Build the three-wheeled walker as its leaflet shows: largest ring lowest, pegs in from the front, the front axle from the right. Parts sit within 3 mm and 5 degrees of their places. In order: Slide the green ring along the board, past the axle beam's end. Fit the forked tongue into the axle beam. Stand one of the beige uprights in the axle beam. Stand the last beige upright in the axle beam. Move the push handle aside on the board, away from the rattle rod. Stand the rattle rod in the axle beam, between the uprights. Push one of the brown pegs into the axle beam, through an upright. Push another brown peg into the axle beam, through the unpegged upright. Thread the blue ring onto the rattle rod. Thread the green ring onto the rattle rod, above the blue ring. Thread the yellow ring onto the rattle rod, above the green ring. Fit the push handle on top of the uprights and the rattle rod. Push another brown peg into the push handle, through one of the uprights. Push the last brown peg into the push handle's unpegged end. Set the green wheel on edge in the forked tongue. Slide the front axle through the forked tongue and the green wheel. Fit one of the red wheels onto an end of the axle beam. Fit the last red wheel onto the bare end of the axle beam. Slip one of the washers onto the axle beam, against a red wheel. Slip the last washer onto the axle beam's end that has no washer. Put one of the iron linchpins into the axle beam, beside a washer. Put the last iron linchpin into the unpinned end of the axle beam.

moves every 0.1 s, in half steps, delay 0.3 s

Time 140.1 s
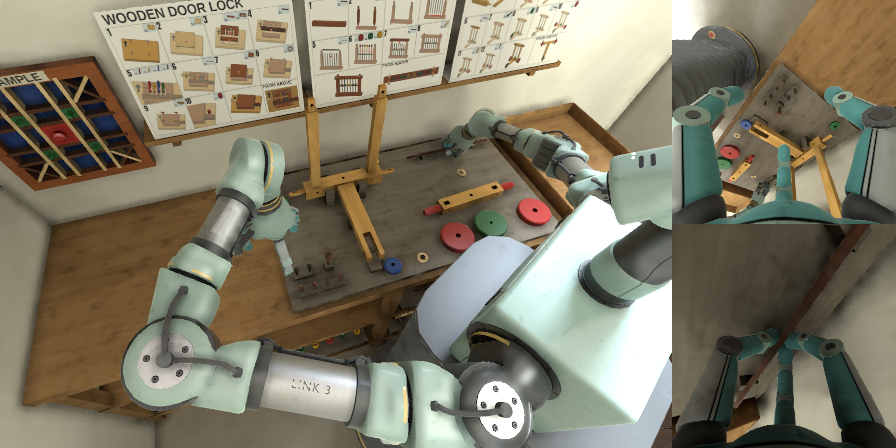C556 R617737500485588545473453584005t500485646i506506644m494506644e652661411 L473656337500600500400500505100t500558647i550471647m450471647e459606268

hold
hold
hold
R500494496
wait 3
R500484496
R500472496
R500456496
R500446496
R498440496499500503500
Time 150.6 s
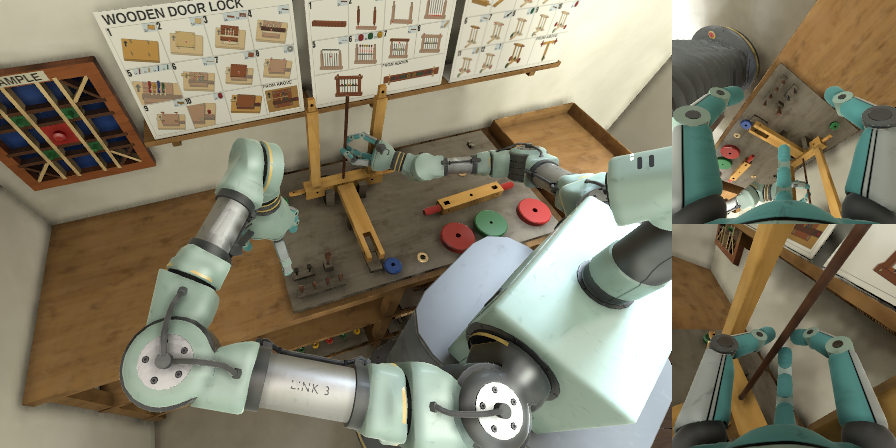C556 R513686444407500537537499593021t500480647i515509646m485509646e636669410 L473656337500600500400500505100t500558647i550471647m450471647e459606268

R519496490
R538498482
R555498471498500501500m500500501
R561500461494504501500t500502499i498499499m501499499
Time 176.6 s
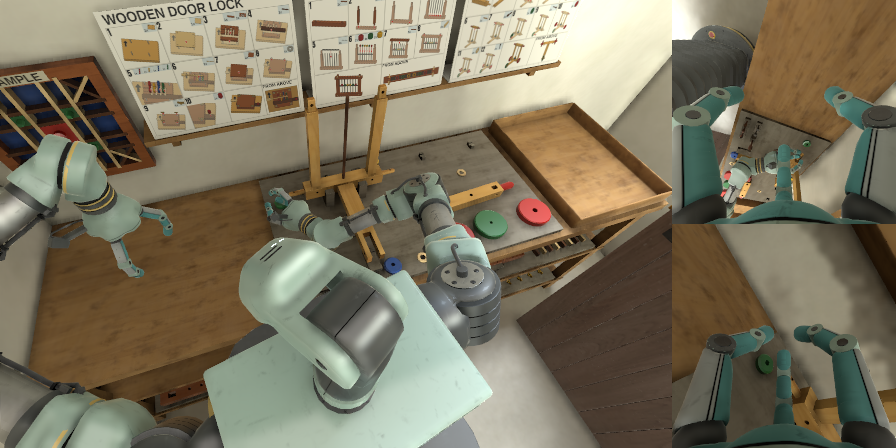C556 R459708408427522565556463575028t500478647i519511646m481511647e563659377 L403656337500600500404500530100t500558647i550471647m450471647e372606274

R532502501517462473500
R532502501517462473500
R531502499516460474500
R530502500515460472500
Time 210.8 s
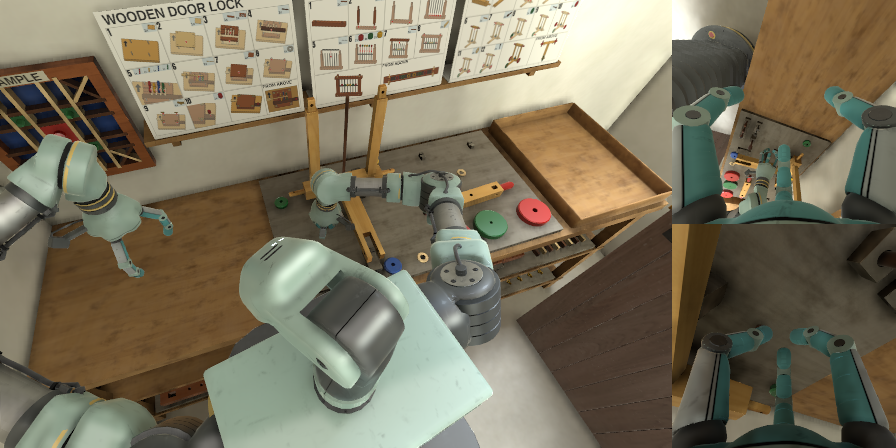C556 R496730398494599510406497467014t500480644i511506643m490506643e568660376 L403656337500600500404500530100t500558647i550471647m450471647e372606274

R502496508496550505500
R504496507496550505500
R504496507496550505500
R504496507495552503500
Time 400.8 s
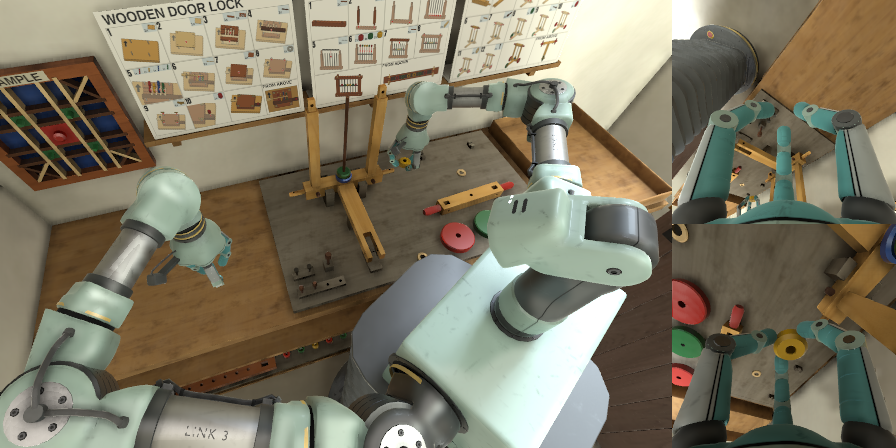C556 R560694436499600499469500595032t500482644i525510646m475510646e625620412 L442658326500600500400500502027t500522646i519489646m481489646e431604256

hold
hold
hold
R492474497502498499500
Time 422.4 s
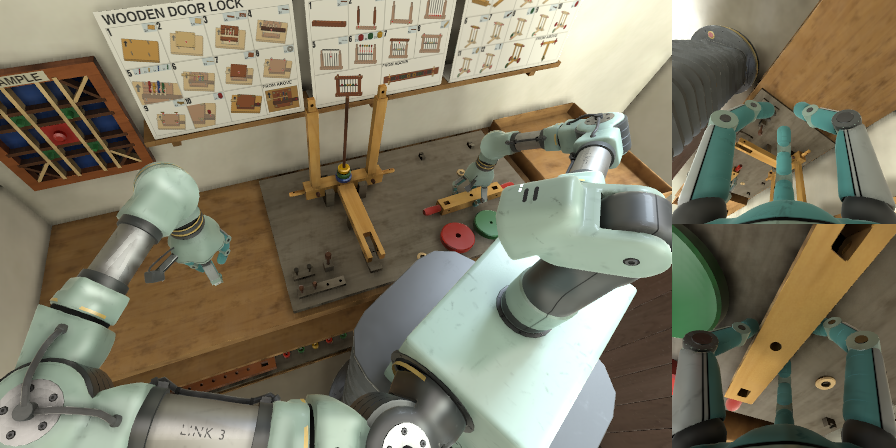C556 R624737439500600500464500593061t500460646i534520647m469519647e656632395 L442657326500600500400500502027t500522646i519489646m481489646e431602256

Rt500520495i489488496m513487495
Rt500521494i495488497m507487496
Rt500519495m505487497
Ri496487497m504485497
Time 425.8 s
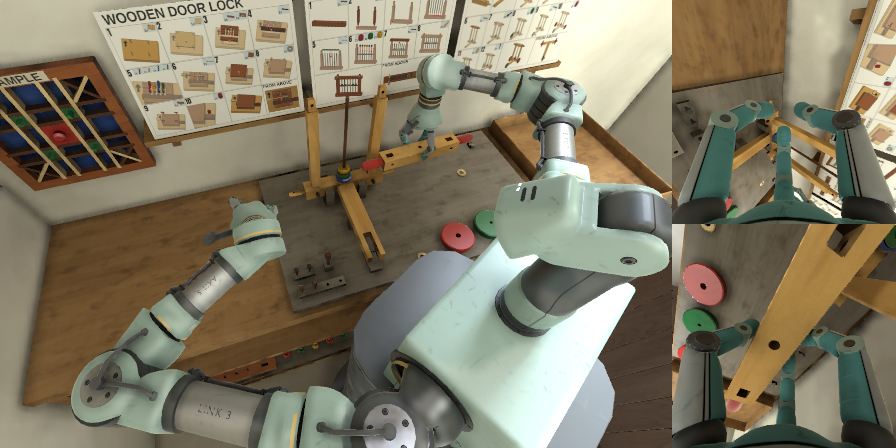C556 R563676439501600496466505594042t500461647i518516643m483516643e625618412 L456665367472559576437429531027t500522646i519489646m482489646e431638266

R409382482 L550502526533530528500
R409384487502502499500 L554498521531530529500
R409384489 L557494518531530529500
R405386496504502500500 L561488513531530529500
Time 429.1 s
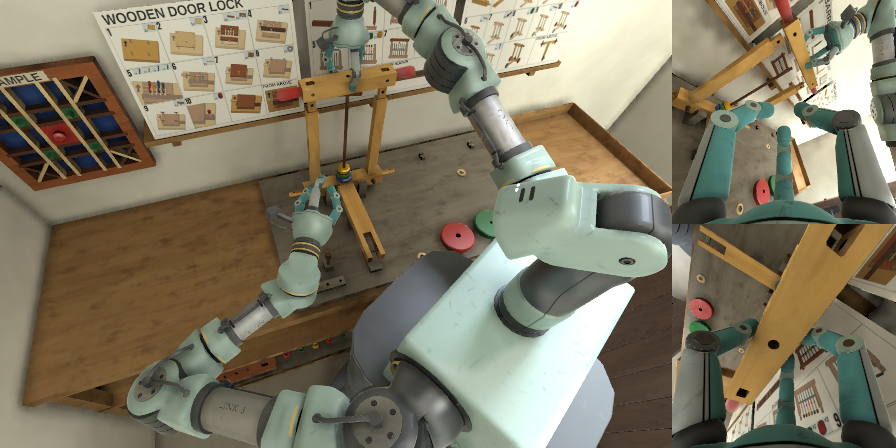C556 R511629447499600497469502595042t500460647i519515644m483515644e560592401 L496651373518495598499400495027t500522646i519489646m482489646e436657266

R506512494
R505512493
R505512493
R503510494
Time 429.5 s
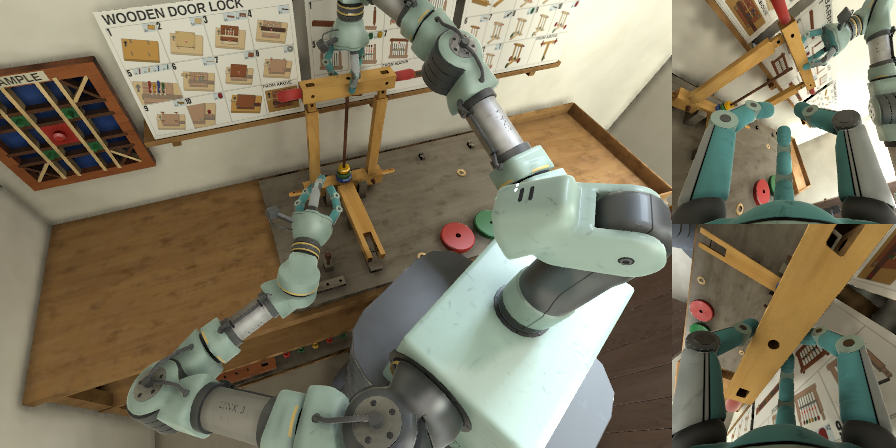C556 R511631447499600497470503595042t500460647i519515644m482515644e561593402 L496651373518495598499400495027t500522646i519489646m482489646e436657266

R504510495
R503510494
R505512493
R503510494i502487498m500486497
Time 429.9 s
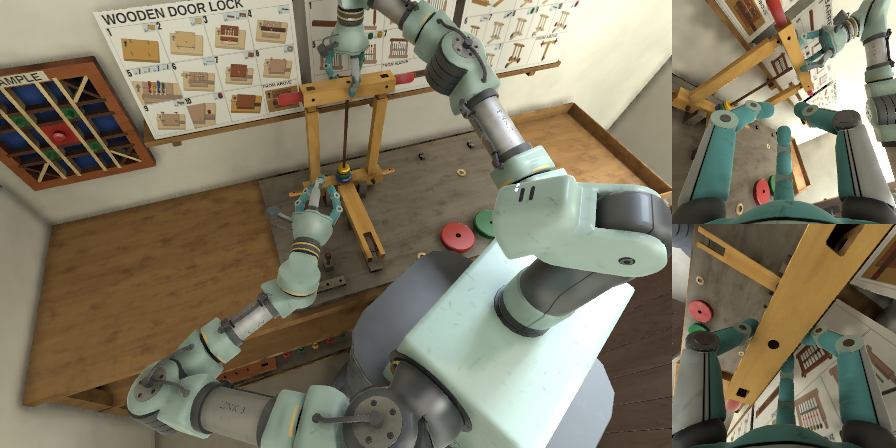C556 R511633447499600497470503595042t500460647i519515644m482515644e563594403 L496651373518495598499400495027t500522646i519489646m482489646e436657266

R503510494
R504510495
R503512494
R503512494
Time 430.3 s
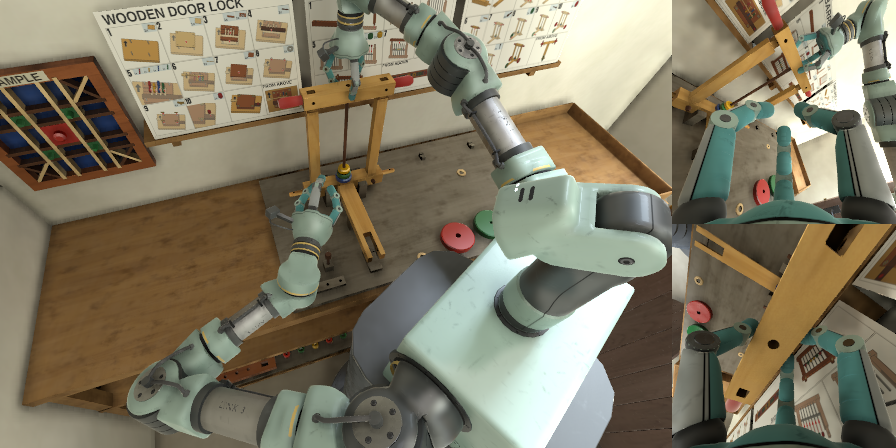C556 R511636447499600497470503595042t500460647i519515644m483515644e564595404 L496651373518495598499400495027t500522646i519489646m482489646e436657266

R503510494
R503510494
R504508495
R504508495
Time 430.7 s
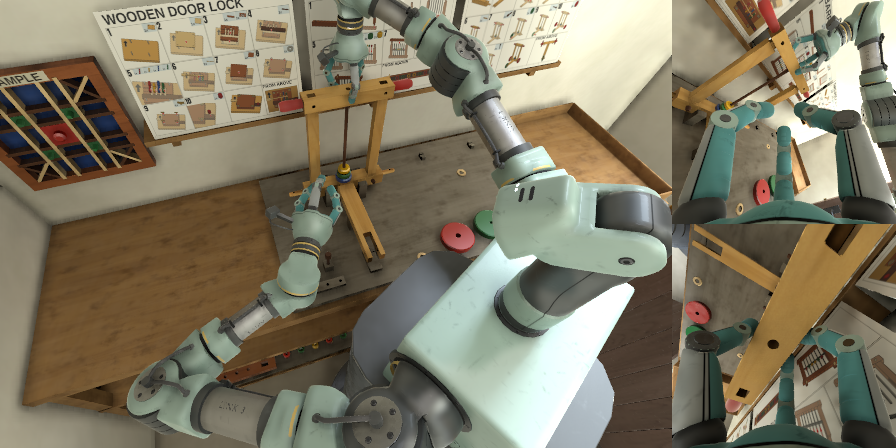C556 R511638447499600496470503595042t500460647i519515644m483515643e566597405 L496651373518495598499400495027t500522646i519489646m482489646e436657266

hold
hold
R503496496
hold
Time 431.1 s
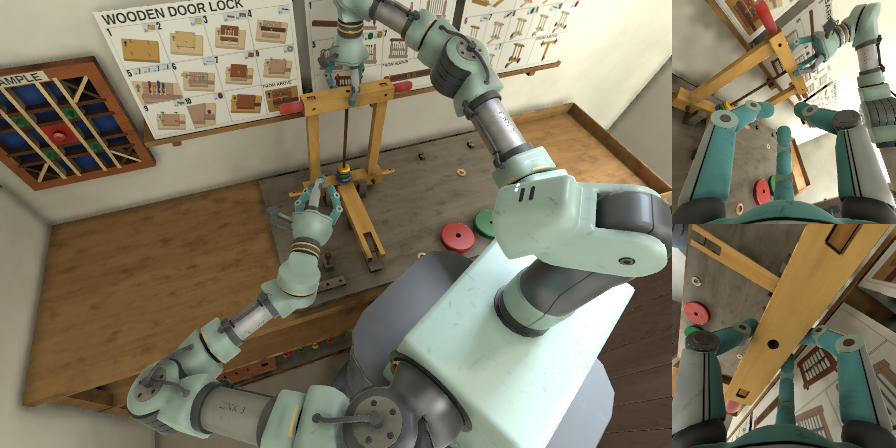C556 R511639447499600497470503595042t500460647i519514644m483515643e566597406 L496651373518495598499400495027t500522646i519489646m482489646e436657266

hold
hold
hold
hold
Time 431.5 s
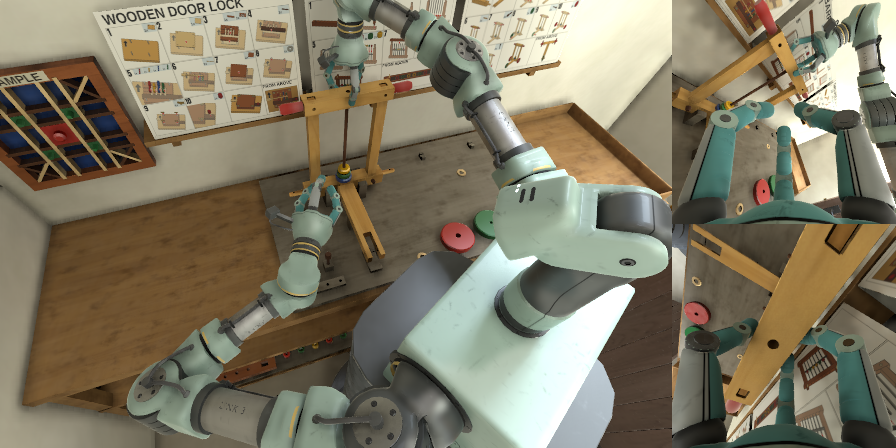C556 R511639447499600496470503595042t500460647i519514644m483515643e566597406 L496651373518495598499400495027t500522646i519489646m482489646e436657266

Rt500529490i498486496m503484496 L498498501496496497500m499500500
R503498494t500526491i492491495m509489494 L491498505494492494500
Rt500509498i498495499m502495499 L482498514486486487500
Rt500498500i501500500m499500500 L475498520481478481500
Rt500497500i503500500m497500500 L467498524476474476500
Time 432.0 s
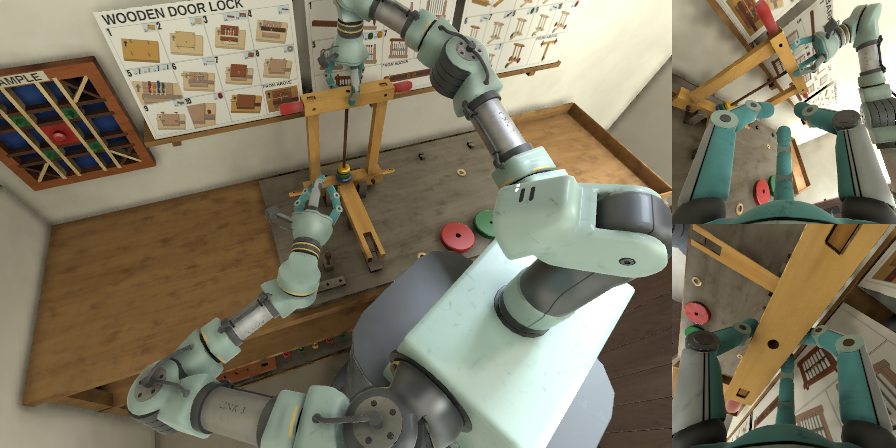C556 R511639447499600496470503595041t500460647i518515644m483516643e566597406 L496651374516496599498400496027t500522646i519489646m481489646e436657267

Rt500496500i504501500m496501500 L463500524473470474500
Rt500496500i505501500m495501500 L459500521472468472500
R503496496t500489500i518507502m481508502 L457498518472468472500
R503484496t500491500i520508503m479508503 L457496513472468472500
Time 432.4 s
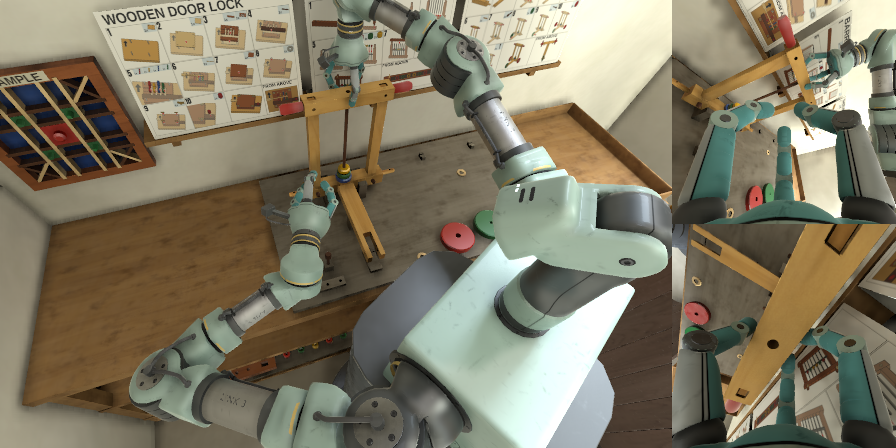C556 R511639447499600497470503595047t500456647i520516644m481517643e566597406 L490651378504506600486401507027t500522646i519489646m481489646e437655272

R503468496t500497499i516507502m483506502 L455492508472470472500
R502446495t500502500m491503501 L454492502469470471500
R499432489502498499500t500503500i496496500m504496501 L453490497469470471500
R493438470504494500500t500511500i490493500m510493500 L455490492473472474500
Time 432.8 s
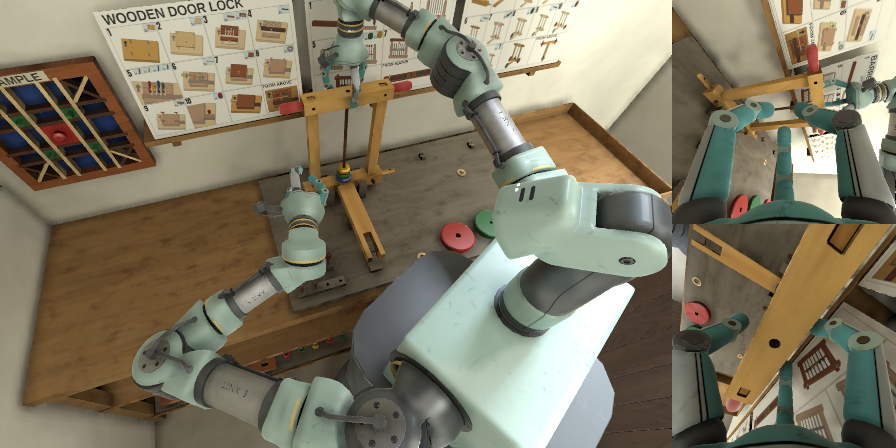C556 R511638447499600496470503595080t500447647i539524646m462524646e565596405 L483652381489522597468407518027t500522646i519489646m481489646e437651279

R486456448507488501500t500512500i490494500 L460490489474474476500
R479476425511482503500t500512500i490494500m510494500 L461488487476476476500
R471492402514476504500t500512500i490494500m510494500 L459486483474476476500
R463504384516470505500t500513500i490494500m510494500 L457486478473474474500
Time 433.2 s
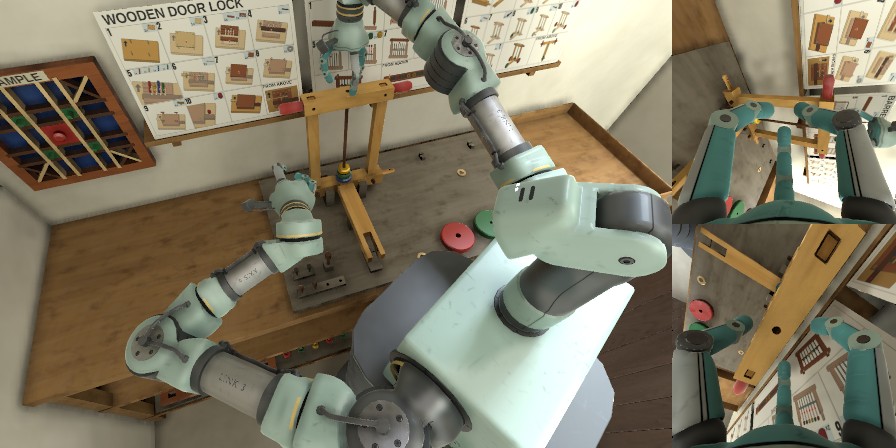C556 R510629444499600498467502595063t500458647i533519647m467519646e563591402 L475651380479539589451416525027t500522646i519489646m481489646e436643282

R459516370517466502500t500513500i489494500m511494500 L451486472470472473500
R456526365517462502500t500512500i495498500m504497500 L448486466470472473500
R455538368516458501500t500506500i495497500m505497500 L446486458469472471500
R457550371513456500500t500502499i497498499m503498499 L446488454469472471500
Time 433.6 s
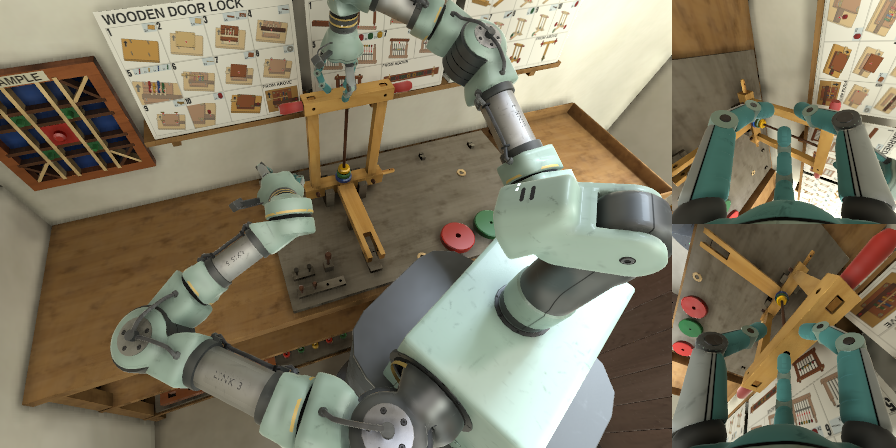C556 R505629428497600507454493588034t500474647i521512647m479512647e572589405 L468650377474555579437428529027t500522646i519489646m481489646e435633282

R460560377512454496500t500506497i491494496m510495496 L449488450469472471500
R464570381511454494500t500502499i499499499m501499499 L450488445467472472500
R468580388508452494500t500504499i496498498m504498498e446550497 L452488439467474472500
R472588395506452494500t500506498i493496497m506496497e443564499 L454490434466474470500
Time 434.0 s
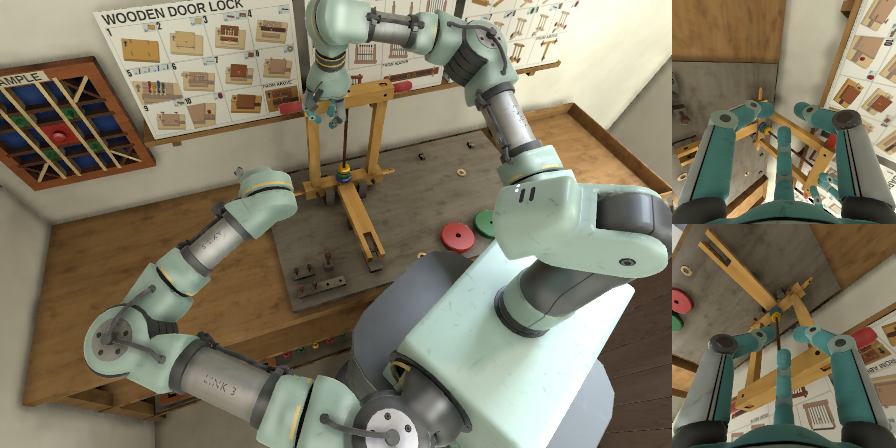C556 R497636408495599515434486574020t500481646i515509645m485509645e570591405 L459649370473572564422445529027t500522646i519489646m481489646e433623279

R475596400503452494500t500498501i503502502m497502502 L457494428466474470500
R477602406503452492500i505503503 L459498422467474472500
R482608410500452491500t500495502 L463502418465474473500
R486612414500452491500 L467506411464474474500
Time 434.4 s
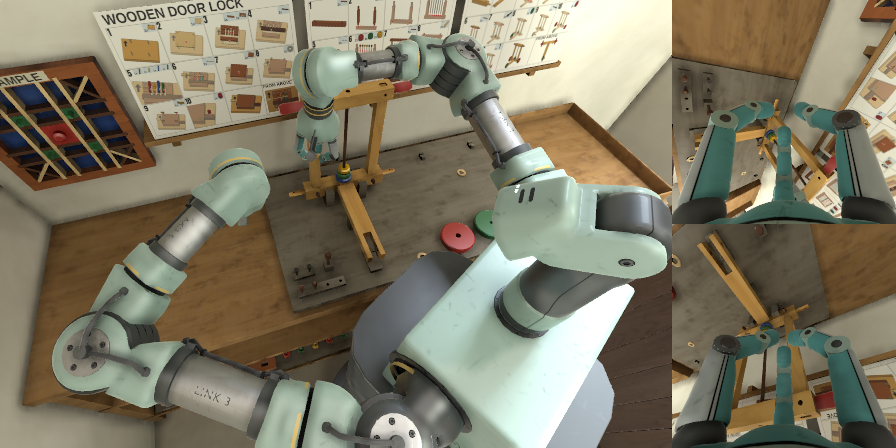C556 R492650391495598518417486554010t500486644i511506644m489506644e562598404 L451649360477586546410463525027t500522646i519489646m481489646e432614273

R492616421498454492500 L474510408464474474500
R496618423495454491500e458606488 L478518403464474474500
R497620427494454492500e464614487 L487526398465474476500
R500620428492454493500e468620483 L493530402466476477500
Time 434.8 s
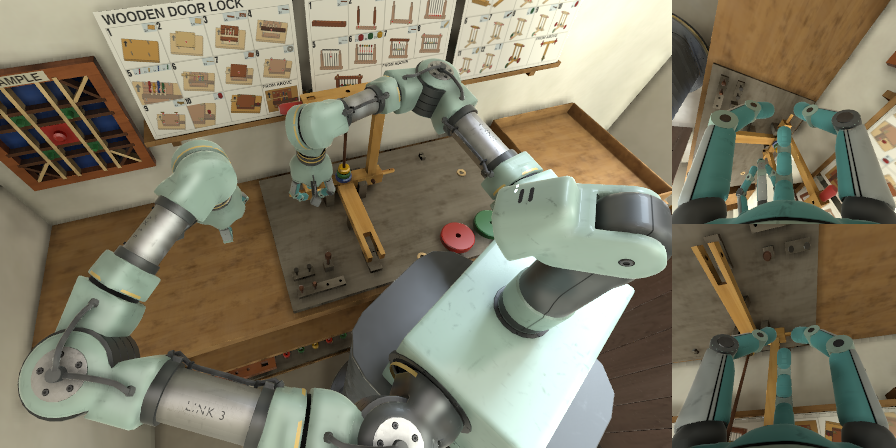C556 R489668377495599517405490530022t500481646i516509647m484509646e553611403 L445650345486596526403481517027t500522646i519489646m481489646e431608265

R502622431492456493500e475624479 L499528417470482482500
R505622432489456492500e479624473 L502520440477486487500
R510624434489456492500e490626472 L504512464
R511622435487458493500e494624467
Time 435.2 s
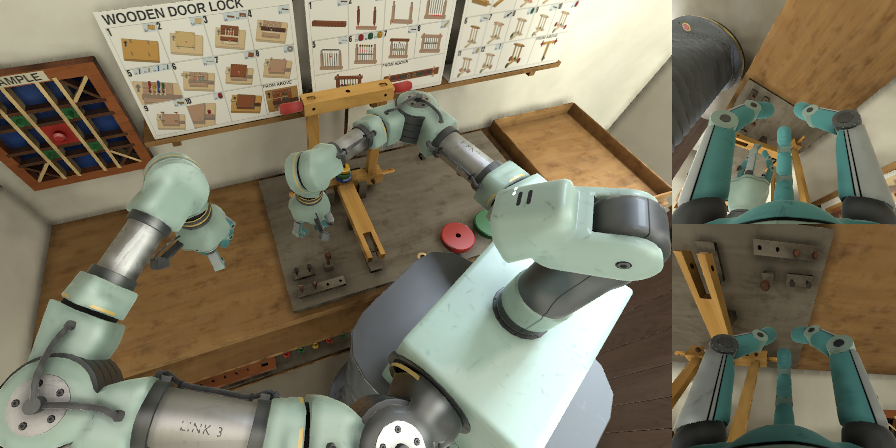C556 R488688366496599512400496505022t500481646i516509647m484510647e547628400 L443655329496600506400496506027t500522646i519489646m481489646e431606257

R511616440488460495500
R510602447489466497500
R510578459492472497500
R507552471495482498500
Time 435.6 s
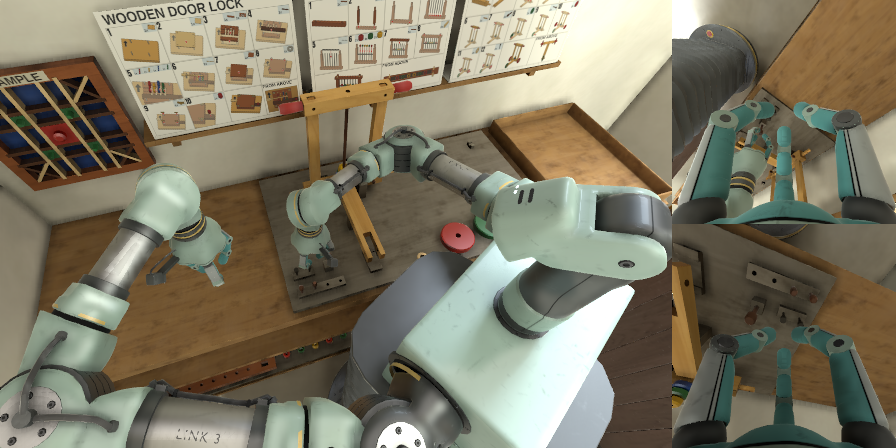C556 R489708355499600505402500482022t500481646i516509647m484510647e546648395 L443657325499600501400499502027t500522646i519489646m481489646e430606256

R507526483
R505510493
hold
hold
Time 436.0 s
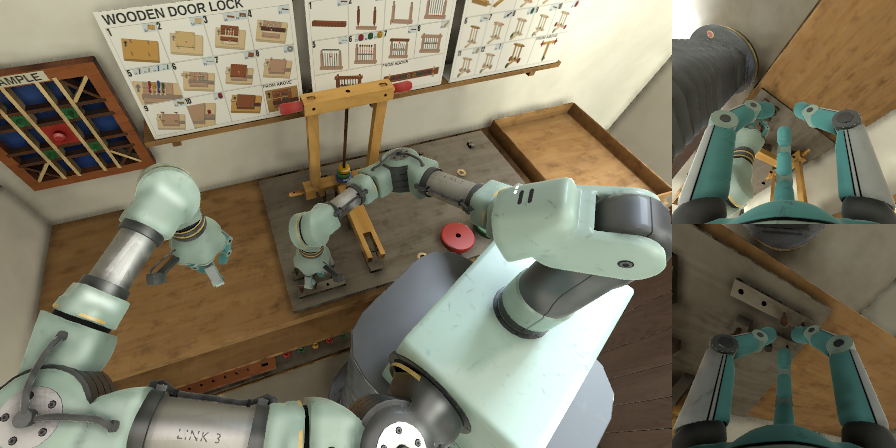C556 R490719349500600501405500470022t500481646i516509647m484510647e546657392 L443657325499600501400499502027t500522646i519489646m481489646e430606256

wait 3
R502496504 L504498500
R501496506 L505498502
hold
hold
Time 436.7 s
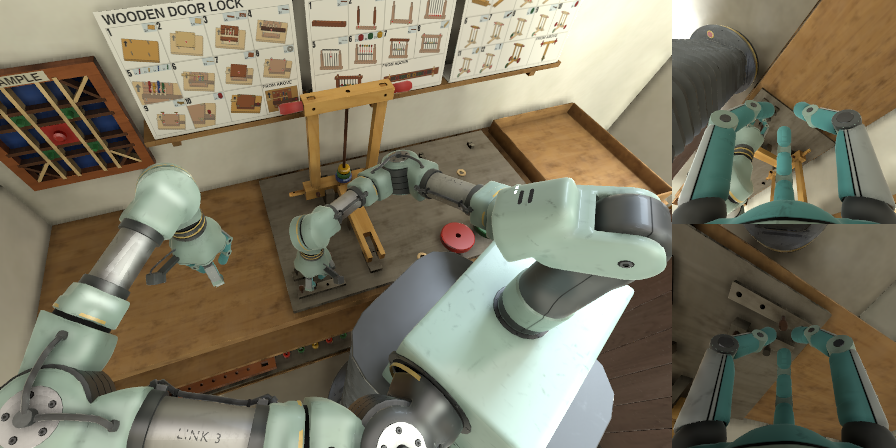C556 R490719349500600501405500469022t500481646i516509647m484510647e546658392 L443657325499600501400499502027t500522646i519489646m481489646e430606256

hold
hold
R504514500498498501500
R504530498
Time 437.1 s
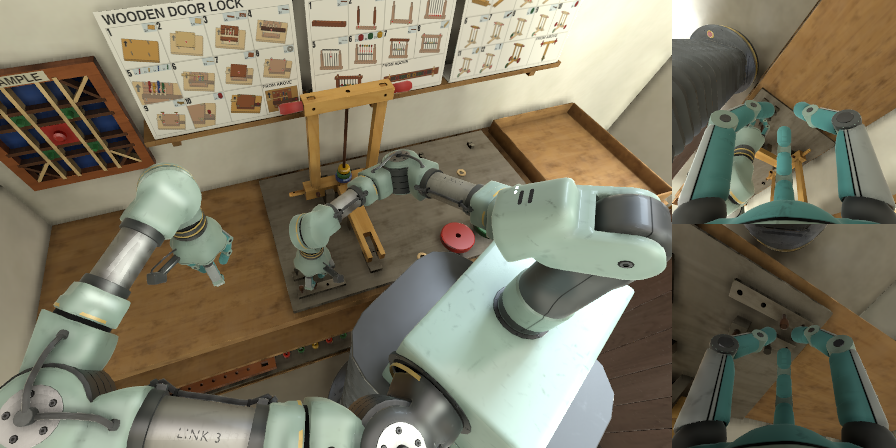C556 R490719350500600501405500469022t500481646i516509647m484510647e546658392 L443657325499600501400499502027t500522646i519489646m481489646e430606256

R504548498
R504552498 L504496500
R504546498
R504534500500500500500e508534485
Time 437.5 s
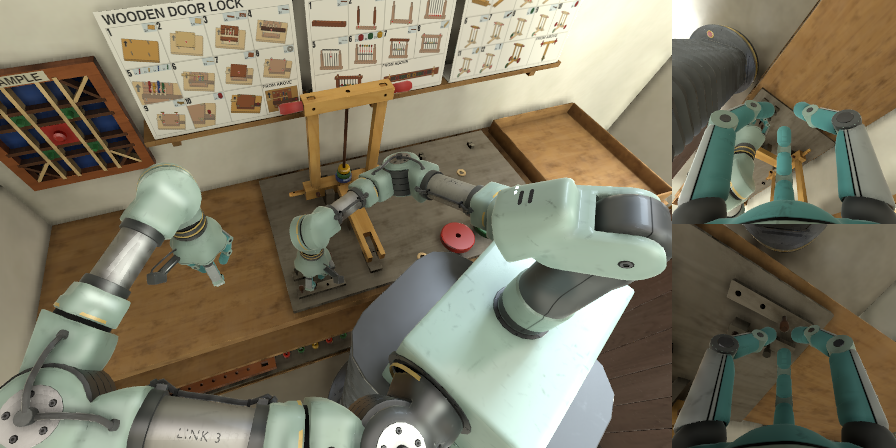C556 R490723350500600500405500469022t500481646i516509647m484510647e547661391 L443657325499600501400499502027t500522646i519489646m481489646e430606256

R504520498
hold
hold
R503498501t500504500i496498500m503498500
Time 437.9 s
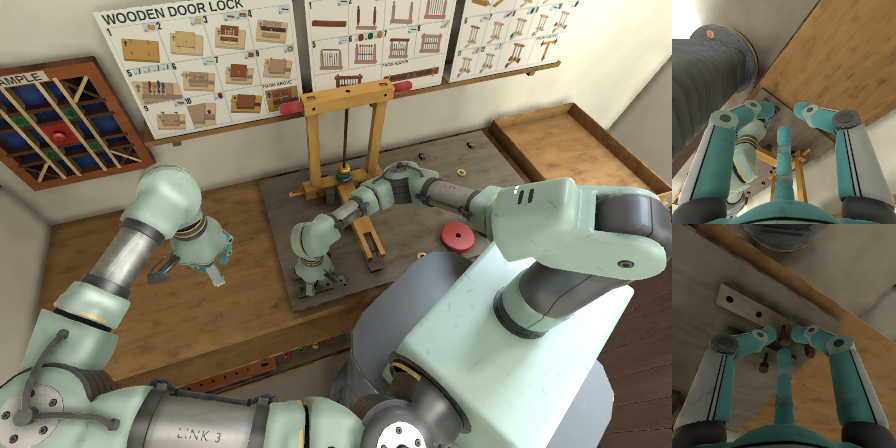C556 R490730350500600500405500469022t500481646i516509647m484510647e549666389 L444657325499600501400499502027t500522646i519489646m481489646e431606256

Rm504497500
R503496501t500505500i496498500m504497500
Rt500504500i495497500m504497500
Rt500504500m505498500
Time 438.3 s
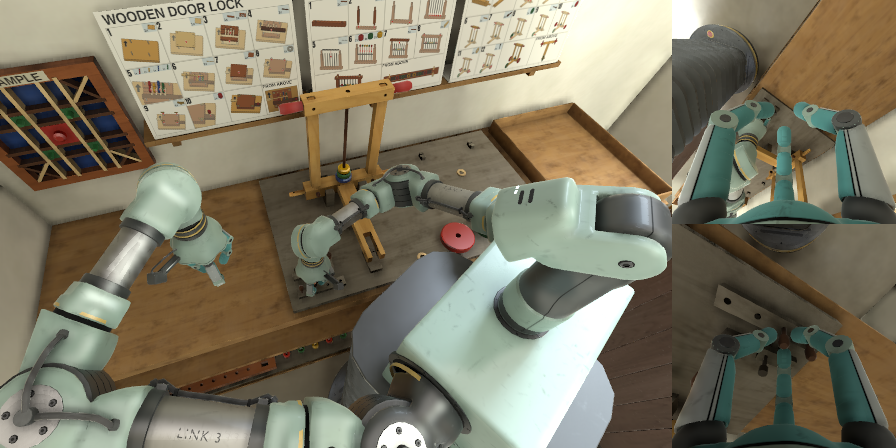C556 R490730350500600500405500469016t500484646i514508647m486508647e549667388 L444657325499600501400499502027t500522646i519489646m481489646e430606256

Rt500501500i498499499m502499499
Rt500504498i494496496m507496496
Rt500508495i488493492m512493492
Rt500511494i486492491m514492491
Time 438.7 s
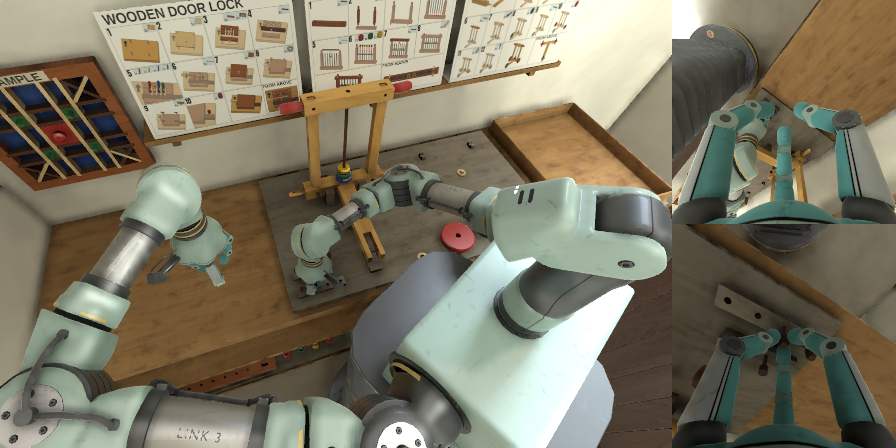C556 R490730350500600500405500469011t500487647i512507648m488507648e549667389 L444657325499600501400499502027t500522646i519489646m481489646e430606256

Ri487493492m513493492
hold
hold
R504486498
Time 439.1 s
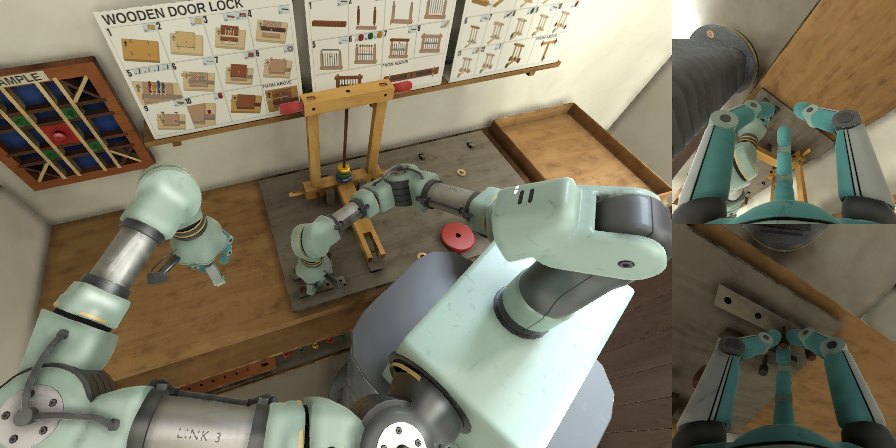C556 R490730350500600500405500469009t500488646i511506646m489506646e549667389 L444657325499600501400499502027t500522646i519489646m481489646e430606256

R504474500
R503458501
R502448504501500502500
R502440517504500507500
R502434538507502514500
R501428565511504526500
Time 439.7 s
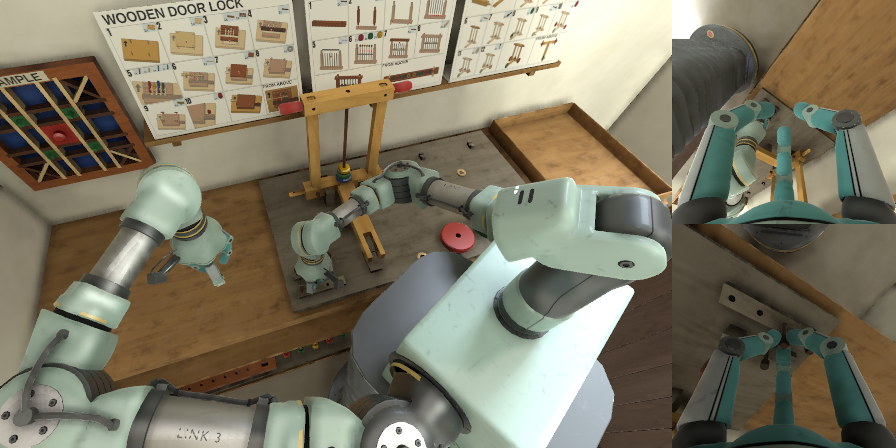C556 R490725350500600500405500469009t500488646i511506646m489506646e548663390 L444657325499600501400499502027t500522646i519489646m481489646e430606256

R501422588514506535500
R500422599518506543500e581484555
R501424601519508544500
R502428598520510546500
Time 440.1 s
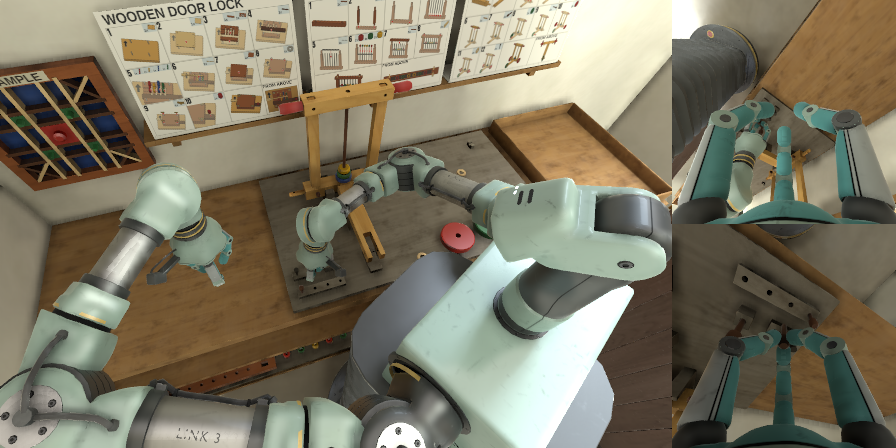C556 R489715358488599505405491470009t500488646i511506646m489506646e553657397 L443657325499600501400499502027t500522646i519489646m481489646e430606256

R502430594517512545500
R503434587517512545500
R503438582517514545500
R504442577517516545500
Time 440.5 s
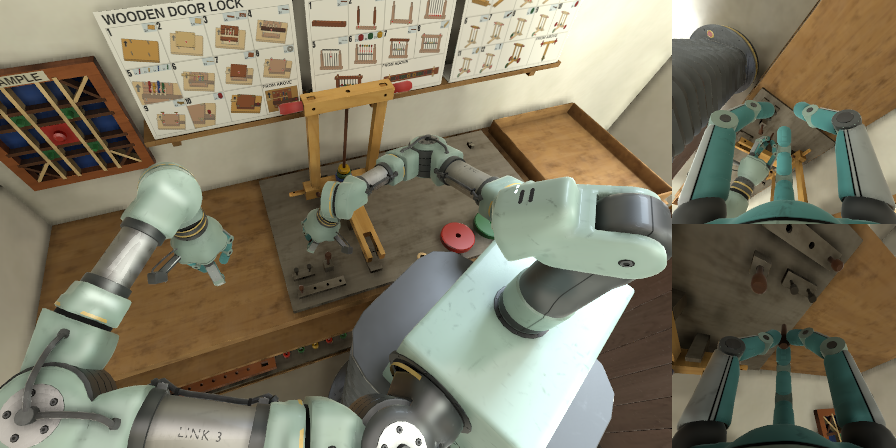C556 R488703375465592516409470473009t500488646i511506646m489506646e567655404 L444657325499600501400499502027t500522646i519489646m481489646e430606256

R504446572514518544500
R504448568514520544500
R505450561513522543500
R507450555513524543500
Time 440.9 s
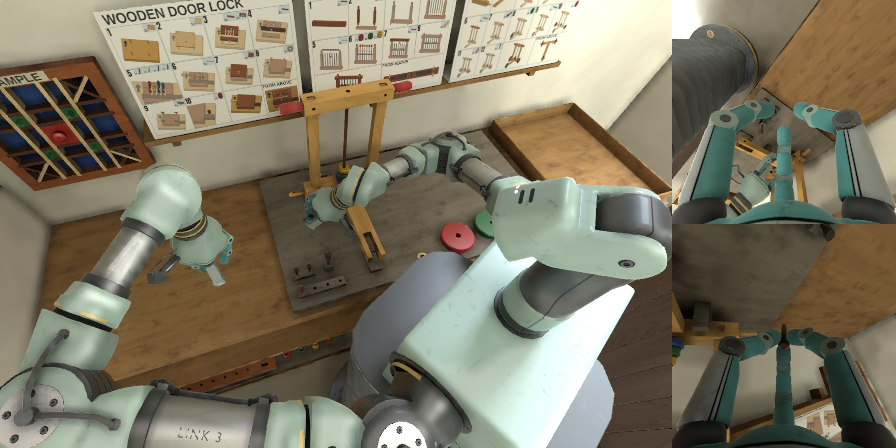C556 R488693388446579527416451476009t500488646i511506646m489506646e580657408 L444657325499600501400499502027t500522646i519489646m481489646e431606256

R506450551515526542500
R508452545514528540500
R508452541514528540500
R508450537513530538500
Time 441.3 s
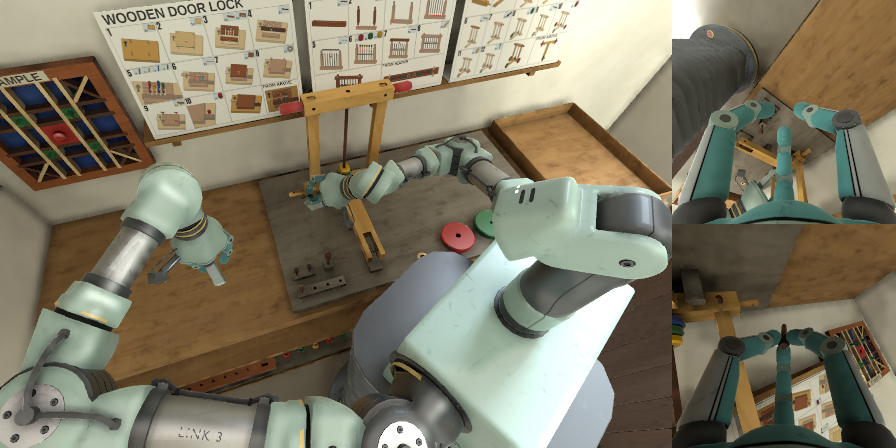C556 R488686398433563540427434482009t500488646i511506646m489506646e588661407 L444657325499600501400499502027t500522646i519489646m481489646e430606256

R509448534512532536500
R509446529513534534500
R509442525513534534500
R509440522515536533500
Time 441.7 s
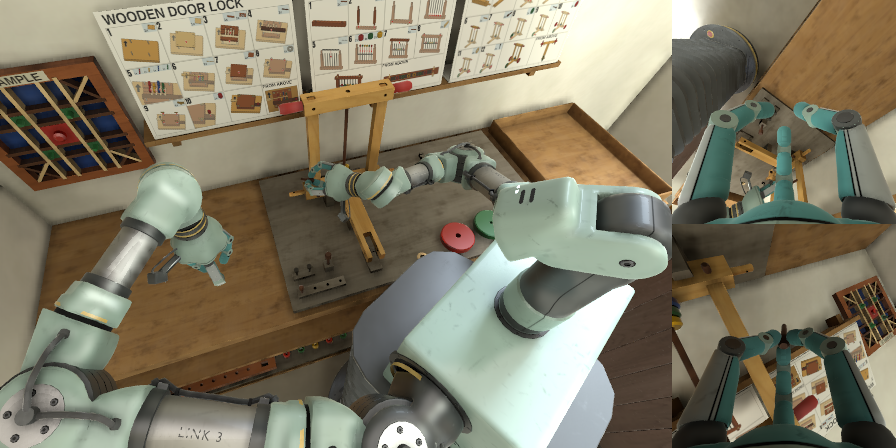C556 R489678405430545555440421488009t500488646i511506646m489506646e591666405 L444657325499600501400499502027t500522646i519489646m481489646e431606256

R511434521516538530500
R515430519517540527500
R514424518516540526500e440528468
R515418515518540525500e433520467
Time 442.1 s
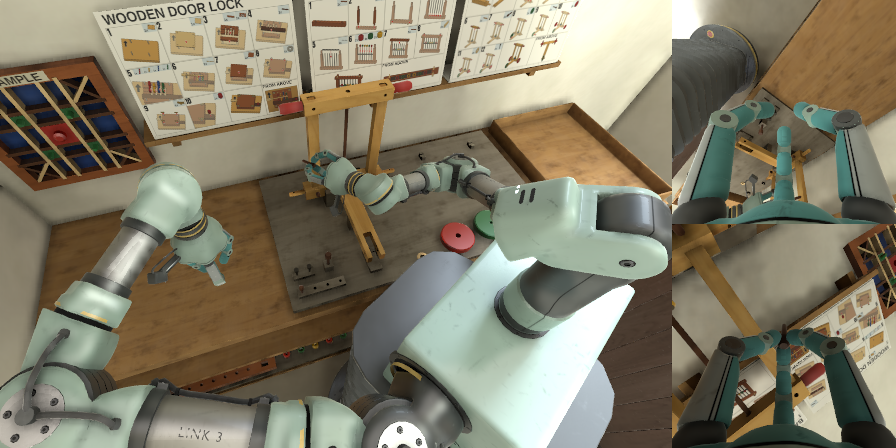C556 R490668410435528571453412492009t500488646i511506646m489506646e586673401 L444657325499600501400499502027t500522646i519489646m481489646e430606256

R515414515518542522500e427512469
R515412515519542519500
R514414513518538517500
R512428510514530513500
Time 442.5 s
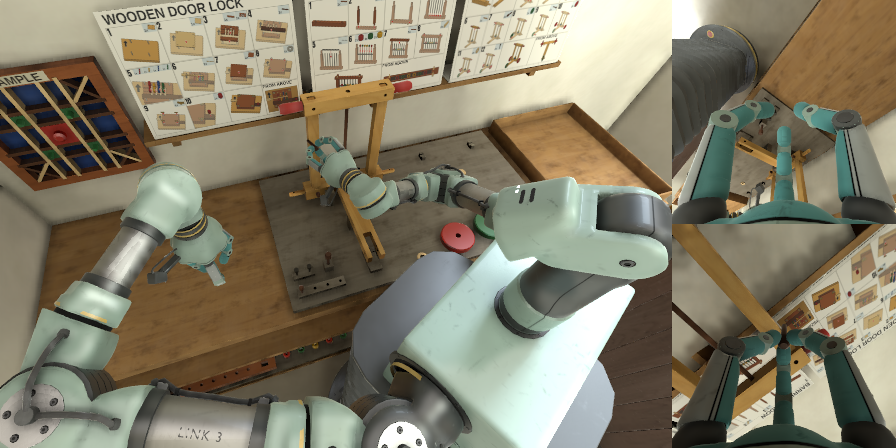C556 R492655413450513586464407493009t500488646i511506646m489506646e576677396 L444657325499600501400499502027t500522646i519489646m481489646e430606256

R510448506512522510500
R508470503
hold
R504492500501502502500
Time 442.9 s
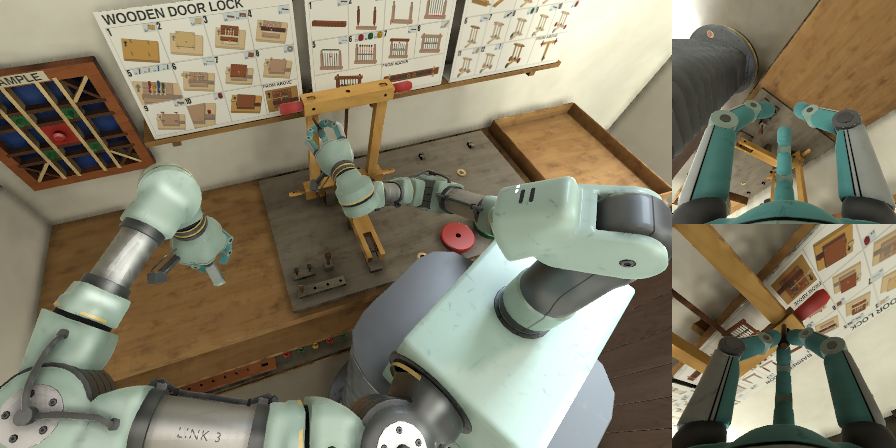C556 R494643415466502594470405491009t500488646i511506646m489506646e566677391 L444657325499600501400499502027t500522646i519489646m481489646e430606256

R504496500
hold
hold
R503498501
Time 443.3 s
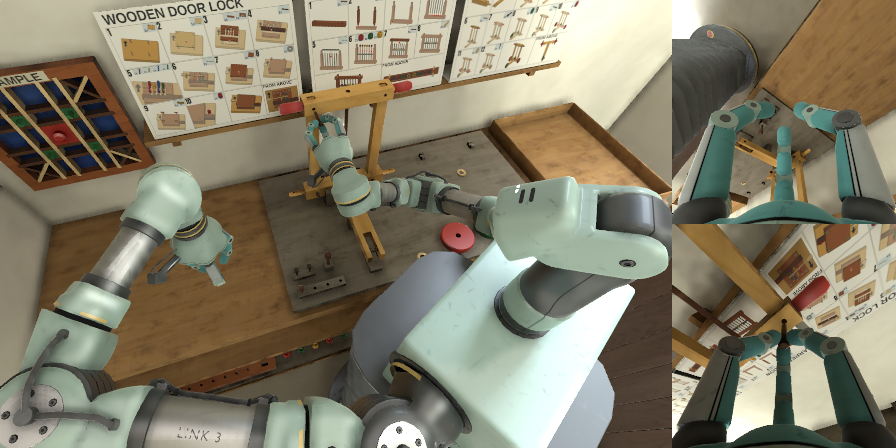C556 R495641416469500595471405490009t500488646i511506646m489506646e565677391 L444657325499600501400499502027t500522646i519489646m481489646e430606256

R501498506
R500498509
R499498512
R499498512
R498498513
R499496514
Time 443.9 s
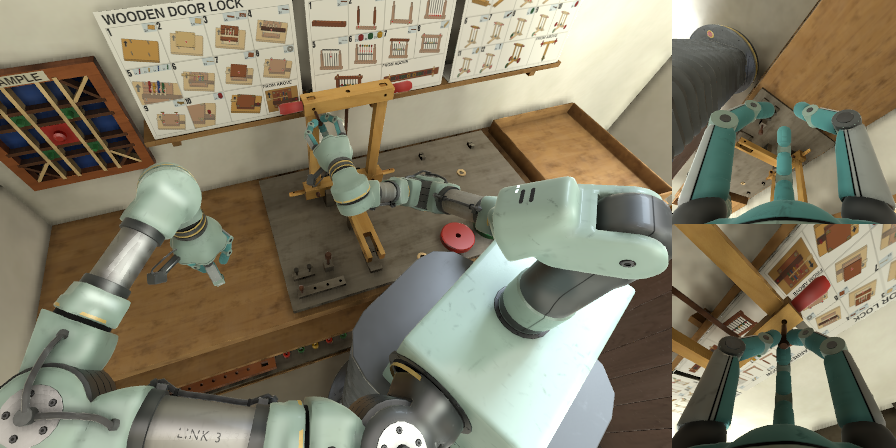C556 R494641417469500595471405490009t500488646i511506646m489506646e565676392 L444657325499600501400499502027t500522646i519489646m481489646e430606256

R499496514
R500496513
R499498512
R499498512
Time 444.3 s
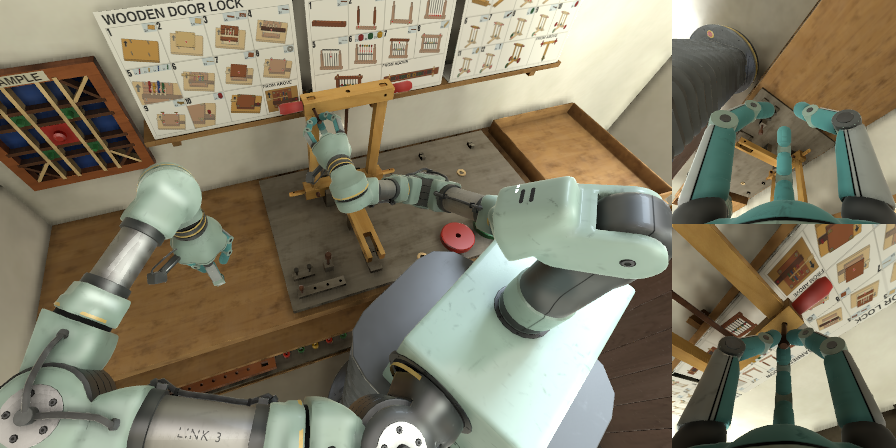C556 R494642419469500595471405490009t500488646i511506646m489506646e566675393 L444657325499600501400499502027t500522646i519489646m481489646e430606256

R498498513
R498496513
R500496513
R500498513
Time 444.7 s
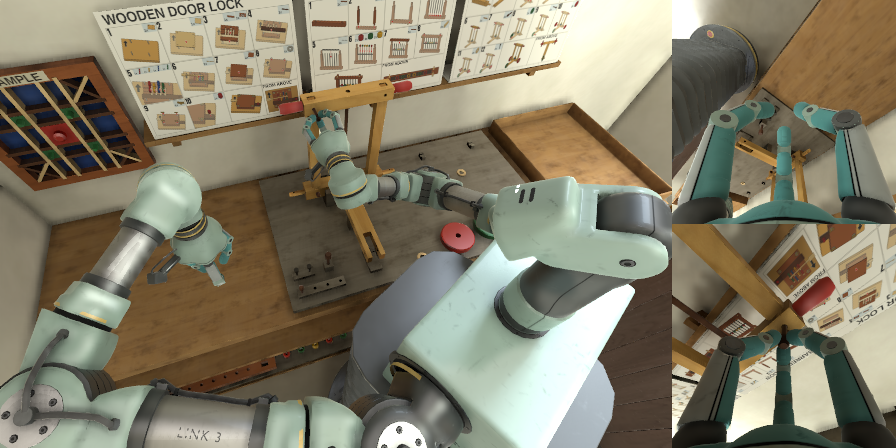C556 R493642421469500595471405490009t500488646i511506646m489506646e567674394 L444657325499600501400499502027t500522646i519489646m481489646e430606256

R500498513
R498498513
R499496512
R499496512
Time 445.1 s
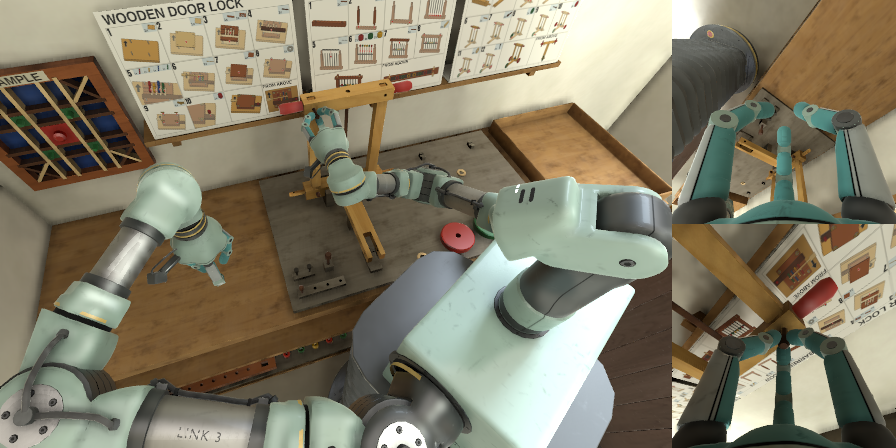C556 R492642423469500595471405490009t500488646i511506646m489506646e567673395 L444657325499600501400499502027t500522646i519489646m481489646e430606256

R500496513
R499498514
R499498514
R498498513
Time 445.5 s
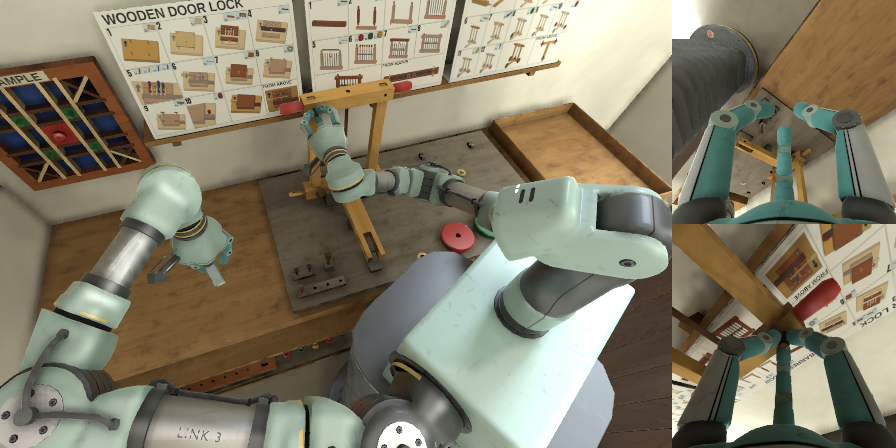C556 R492641425469500595471405490009t500488646i511506646m489506646e568672396 L444657325499600501400499502027t500522646i519489646m481489646e430606256

R499498512
R500498509
hold
hold
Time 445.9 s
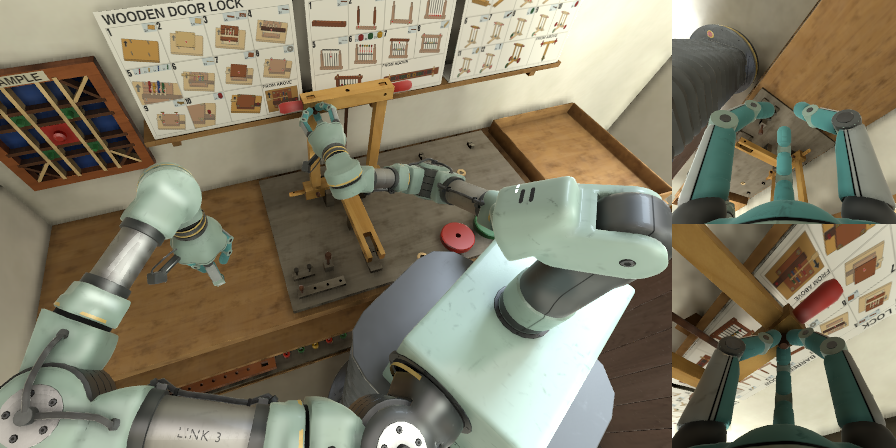C556 R491641428469500595471405490009t500488646i511506646m489506646e568671397 L444657325499600501400499502027t500522646i519489646m481489646e430606256

hold
Rt500507497i490495495m510495495
Rt500502499i497498498m503498498
Rt500499500i501500500m499500500
